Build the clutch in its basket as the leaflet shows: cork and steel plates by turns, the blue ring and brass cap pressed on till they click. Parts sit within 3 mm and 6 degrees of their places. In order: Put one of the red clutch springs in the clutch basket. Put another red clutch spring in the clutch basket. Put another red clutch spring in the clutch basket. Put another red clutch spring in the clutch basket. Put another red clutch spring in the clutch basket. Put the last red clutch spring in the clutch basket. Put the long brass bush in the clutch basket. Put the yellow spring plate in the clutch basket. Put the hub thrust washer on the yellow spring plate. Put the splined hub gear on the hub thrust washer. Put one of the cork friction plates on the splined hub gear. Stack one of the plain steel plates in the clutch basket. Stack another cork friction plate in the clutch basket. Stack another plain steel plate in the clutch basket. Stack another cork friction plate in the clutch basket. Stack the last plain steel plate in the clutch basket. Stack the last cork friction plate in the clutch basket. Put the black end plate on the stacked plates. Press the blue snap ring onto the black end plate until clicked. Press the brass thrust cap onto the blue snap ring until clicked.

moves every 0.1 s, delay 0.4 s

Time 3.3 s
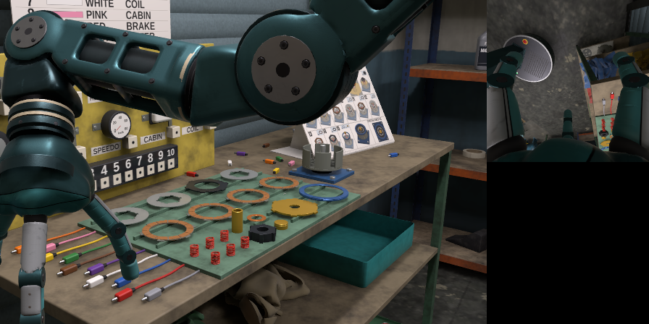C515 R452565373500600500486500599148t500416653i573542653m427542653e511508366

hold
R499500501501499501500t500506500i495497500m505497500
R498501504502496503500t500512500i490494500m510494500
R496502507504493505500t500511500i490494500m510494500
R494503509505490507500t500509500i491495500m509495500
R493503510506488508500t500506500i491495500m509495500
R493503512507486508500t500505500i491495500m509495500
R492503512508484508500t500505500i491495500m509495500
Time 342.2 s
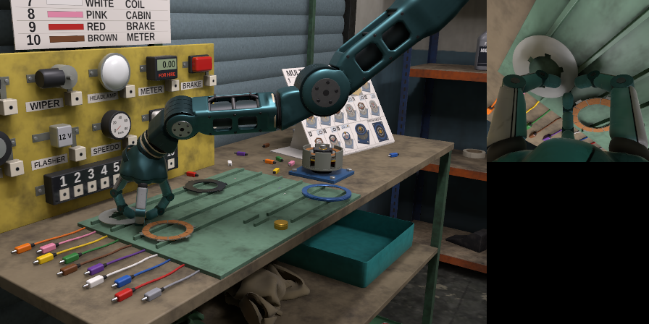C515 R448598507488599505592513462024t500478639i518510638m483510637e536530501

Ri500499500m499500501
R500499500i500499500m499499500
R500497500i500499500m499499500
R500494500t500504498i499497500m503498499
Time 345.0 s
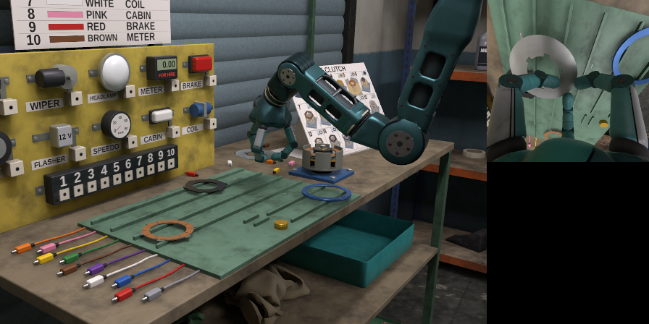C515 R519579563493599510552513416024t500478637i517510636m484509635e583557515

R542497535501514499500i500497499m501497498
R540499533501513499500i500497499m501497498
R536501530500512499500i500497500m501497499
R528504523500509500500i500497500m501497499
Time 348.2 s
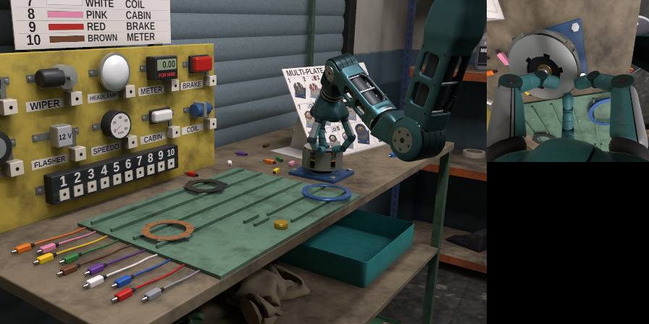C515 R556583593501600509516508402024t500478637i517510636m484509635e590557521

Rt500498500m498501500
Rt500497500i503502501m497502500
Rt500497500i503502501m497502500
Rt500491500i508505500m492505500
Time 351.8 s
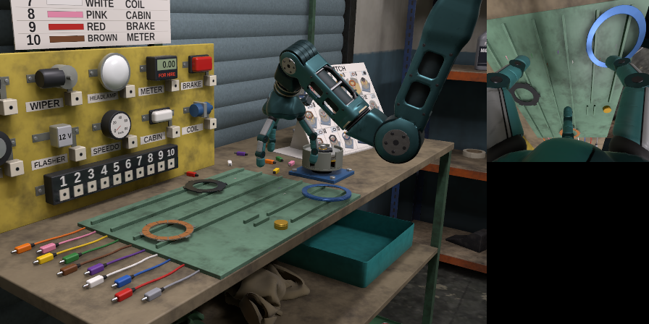C515 R519576552498600503530503405130t500426653i563537653m436537653e577556513

R462507457
R462507457498498501500
R462507457497498501500
R461506457497498501500
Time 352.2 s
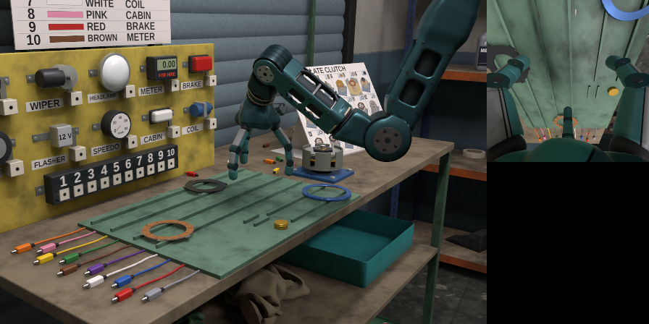C515 R503579534496600500535501406130t500426653i563537653m436537653e568553509

R461506457
R462506457498499501500
R462506457497499502500
R462506458
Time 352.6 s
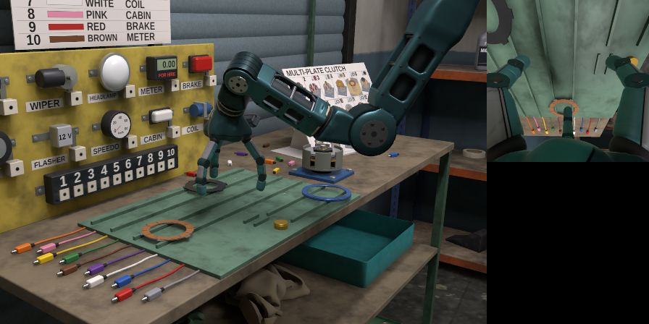C515 R487582516496600497538499408130t500426653i563537653m436537653e556547503

R465506462498500501500
R470505467498500501500
R479505476
R488504486499501501500
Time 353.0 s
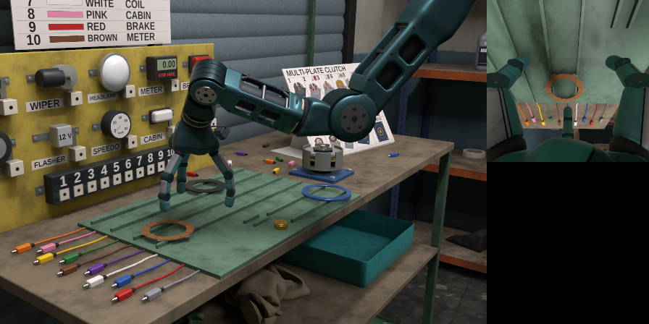C515 R471585498495600494539496408130t500426653i563537653m436537653e543537495

R495504494
R498503498
hold
hold
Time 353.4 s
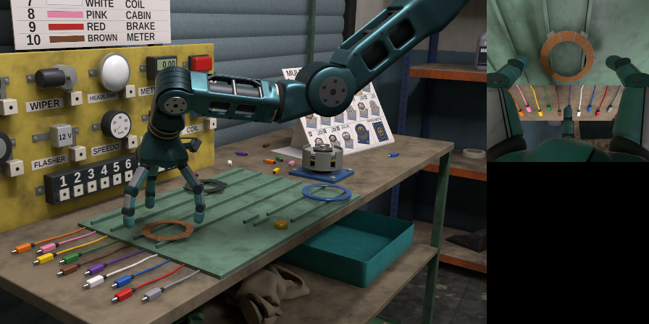C515 R460587486495600492539495408130t500426653i563537653m436537653e534526489

R500500501
hold
hold
hold
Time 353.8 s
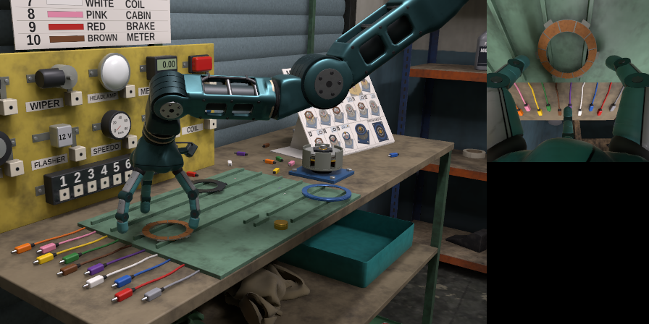C515 R459588485494599492539495408130t500426653i563537653m436537653e533525489

R501507501
R501513501
R500515501
R500512501
R500509500
R500506500
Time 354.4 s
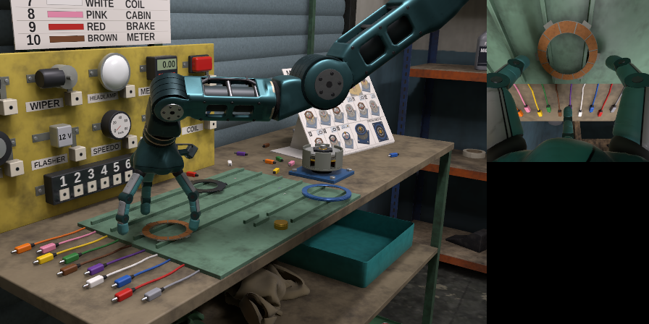C515 R460591485494599492539495408130t500426653i563537653m436537653e534525489

hold
R500501500
hold
hold
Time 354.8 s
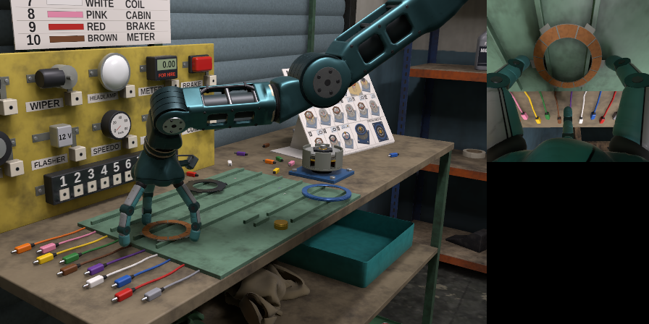C515 R459595485494599492539495408130t500426653i563537653m436537653e533524489

Rt500505500i496498500
Ri494496501
hold
Rt500503500
Rt500502499
hold
Rt500503500
Rt500506500
Rt500508501
